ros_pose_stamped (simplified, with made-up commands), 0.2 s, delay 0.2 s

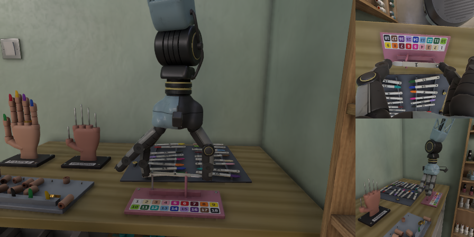R 334 -482 75, 0 2 -100, 25 97 2, 122, tips 0 -72 179, 30 126 156, 0 73 179, -30 126 156. Base. Camera -134 -397 284, 97 -18 -18, -18 -98 0
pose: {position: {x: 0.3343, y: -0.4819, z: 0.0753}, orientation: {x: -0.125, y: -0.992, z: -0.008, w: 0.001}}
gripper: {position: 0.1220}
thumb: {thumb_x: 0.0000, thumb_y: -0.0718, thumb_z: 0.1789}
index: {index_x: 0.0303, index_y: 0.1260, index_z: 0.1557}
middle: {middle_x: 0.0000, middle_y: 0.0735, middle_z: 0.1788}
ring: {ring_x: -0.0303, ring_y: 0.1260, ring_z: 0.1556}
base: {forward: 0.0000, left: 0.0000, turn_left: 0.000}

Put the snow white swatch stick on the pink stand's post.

pose: {position: {x: 0.3343, y: -0.4823, z: 0.0451}, orientation: {x: -0.129, y: -0.992, z: -0.008, w: 0.001}}
gripper: {position: 0.1069}
thumb: {thumb_x: 0.0000, thumb_y: -0.0672, thumb_z: 0.1797}
index: {index_x: 0.0303, index_y: 0.1260, index_z: 0.1556}
middle: {middle_x: 0.0000, middle_y: 0.0684, middle_z: 0.1796}
base: {forward: -0.0001, left: 0.0000, turn_left: 0.000}
